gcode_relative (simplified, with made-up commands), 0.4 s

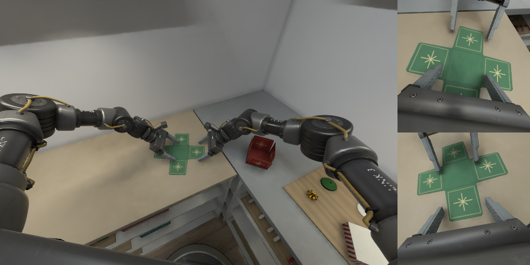R 577 67 816, -8 66 -74, 99 12 0, 96. L 562 198 817, 8 -67 -74, -99 -12 0, 99. Base. Camera 129 12 1422, 68 10 -73, 14 -99 0

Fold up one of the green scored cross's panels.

T1 G91 G1 X0.0 Y0.0 Z0.0 A0.0 B0.0 C0.0 S68.6
T2 G91 G1 X0.0 Y0.0 Z0.0 A0.0 B0.0 C0.0 S99.0
